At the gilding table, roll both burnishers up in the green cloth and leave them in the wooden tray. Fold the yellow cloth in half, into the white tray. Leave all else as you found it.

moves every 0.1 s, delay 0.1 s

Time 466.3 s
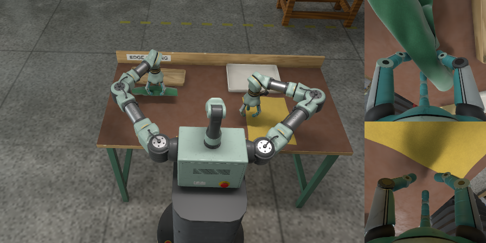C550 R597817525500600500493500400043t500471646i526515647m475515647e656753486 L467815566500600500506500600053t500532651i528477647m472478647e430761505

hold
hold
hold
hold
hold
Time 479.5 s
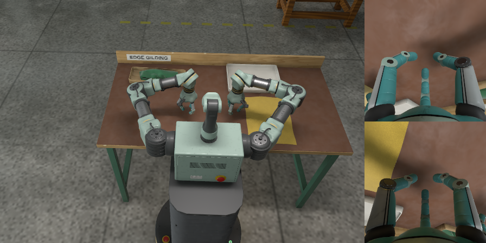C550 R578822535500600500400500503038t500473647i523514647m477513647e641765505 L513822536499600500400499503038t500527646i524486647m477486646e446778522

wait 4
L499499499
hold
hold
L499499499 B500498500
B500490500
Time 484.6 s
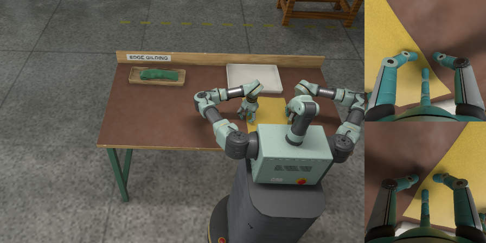C550 R664837533500600500400500503035t500476647i523513647m478513647e727775503 L599837534501600500400501503036t500526647i523487646m477487647e532789517

Rt500505500i496498500m504498500 L501502499t500495500i496502500m504502500
R498502499t500505500i496498500m504498500 L501502499t500494499i496502500m504502500
Rt500505500i496498500m504498500 L501502499t500494500
R499502499t500505500 L501502499t500495500i497502501m504502501
R499502498t500505500i497498501m503498501 L501502499t500495500i497501501
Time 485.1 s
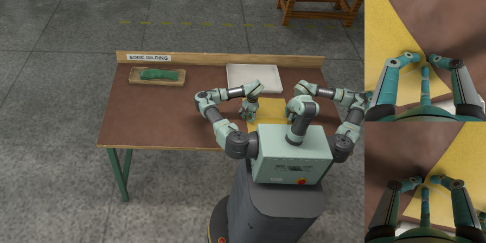C550 R663837533500600500400500503021t500484647i517510646m483510646e726775503 L600837534500600500400500503022t500516646i518490646m483490646e532789518

R498502498t500505500i497498501m503498501 L501502499t500495500i497502501m504502501
Rt500505500i497498501m503498501 L501503499t500495500i496502500m504503500
R498503499t500505500i496498500m504498500 L501503499t500495500i496502500m504503500
Rt500506500i496498500m504498500 L501503499t500495500i496502500m504503500
R499502499t500506499i496498500m504498500 L501503498t500494499i496502500m504502500
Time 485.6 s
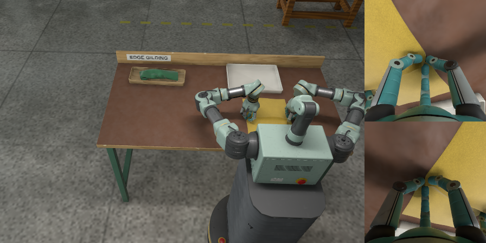C550 R662837533500600500400500503010t500490647i513507647m488507647e726775504 L601837534500600501400500503010t500509647i513493646m488493646e533789518

R498502499t500507499i496497500m504497500 L501504498t500494499i496502500m504503500
Rt500508499i496496500m504497500 Lt500494499i496502500m504503500
Rt500502499i495496500m505496500 L501504499t500498499i496503500m504504500
Ri494495499m506496499 L501504499i500501500m505504500
Rt500506497i497497498m503497498 Lt500492496i494504496m506505496
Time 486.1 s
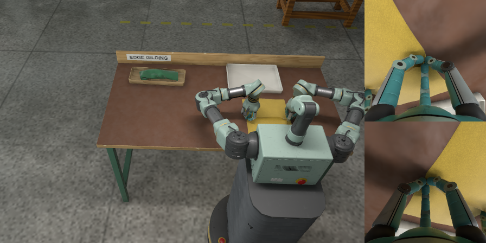C550 R662837533500600500400500503004t500494649i510507648m491506648e725775504 L601837534500600501400500503003t500507648i511494647m492494648e534788518

Rt500513494i489493493m511494493 Lt500485493i486507492m513508491
Rt500519490i482489487m518490487 Lt500480489i479511486m519512485
Rt500522488i478487484m522487484 Lt500480488i478512485m519512485
Rt500521488 Li479513486
hold
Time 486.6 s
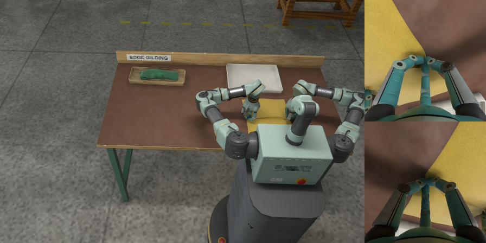C550 R661837533500600500400500503000t500495648i508506647m492505647e725775504 L601837534500600501400500503000t500505647i509493646m494497646e534789518

hold
R500492501501500500500 L500493501501500500500
R500481504504500500500 L500482504504500500500
R501462508507500500500 L499463508507500500500
R501446511510500500500 L499446511510500500500
R501436513512500500500 L498435513512500500500
R500432515513500500500 L498432514513500500500
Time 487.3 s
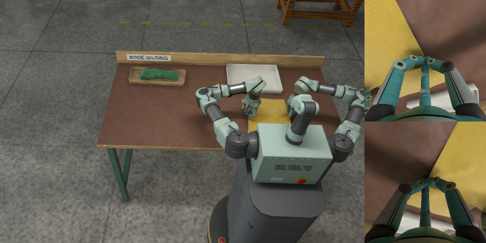C550 R662828536500600507400500503000t500499646i507504646m493504647e726769504 L601828537500600507400500503000t500505647i509494646m494496646e533782519

R500431515513500500500 L498431515513500500500
R500431516513500500500 L498432515513500500500
R500434515513500500500i480488486 L499434515513500500500e500448497
R501439513512500500500 L499439513512500500500e500451495
R500452510509500500500 L499452510509500500500
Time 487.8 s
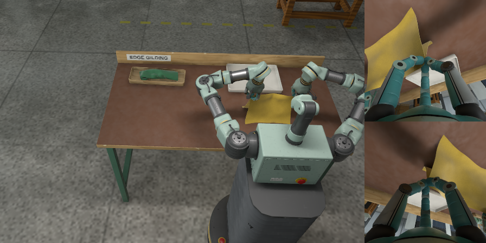C550 R662800543501597525400500503000t500498647i508505646m493505647e726752502 L601800544501597525400500503000t500505647i509494646m494496646e533761520

R500465507506500500500 L498465507506500500500
R500481504 L499481504504500500500
R500491502502500500500
hold
hold
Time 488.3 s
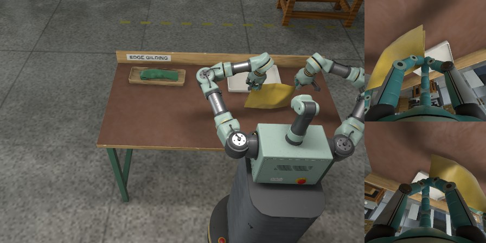C550 R663786547501594533400500503000t500498647i508505646m493505647e726744500 L601786548501594534400500503000t500505647i509494646m494496646e533750518

hold
hold
hold
hold
hold
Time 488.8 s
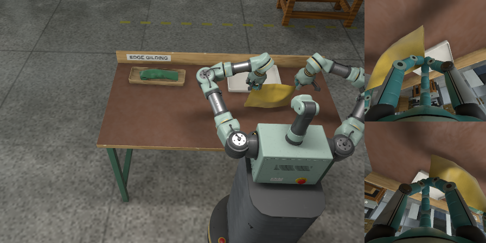C550 R663786547501594534400500503000t500498647i508505646m493505647e726744500 L601786548501594534400500503000t500505647i509494646m494496646e533750518

hold
hold
hold
hold
hold
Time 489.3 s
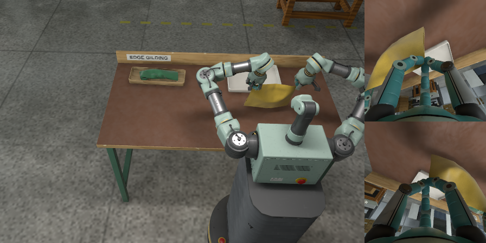C550 R663786547501594534400500503000t500498647i508505646m493505647e726744500 L601786548501594534400500503000t500505647i509494646m494496646e533750518

hold
hold
hold
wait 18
R498499506502500500500 L498499507502500500500
R497499516504500500500 L497499516504500500500
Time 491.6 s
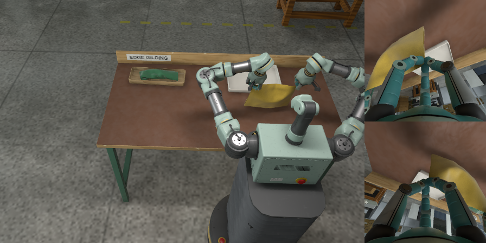C550 R663786547501594534400500503000t500498647i508505646m493505647e726744500 L601786548501594534400500503000t500505647i509494646m494496646e533750518

R494499532507500500500 L494499532507500500500
R493500544510500500500 L492499545510500500500
R491500555513500500500 L491500556512500500500
R490501560514500499500 L490500562514500500500e502507502
R490500563515500500500 L490500564515500500500e502507502
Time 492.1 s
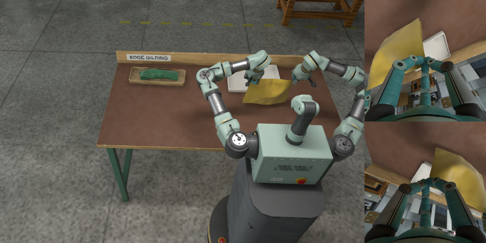C550 R661786561501590543400500503000t500498647i508505646m493505647e722746503 L599787562501590543400500503000t500505647i509494646m494496646e533752519

R490499564515500500500 L490499564516500500500e504503502
R490499564516500500500 L490498565516500500500e509507505
R490499564516500500500 L490499565516500500500e510507505
R490500564516500500500 L490500565515500500500e513510506
R490500564516501500500 L490500565515500500500e516514507
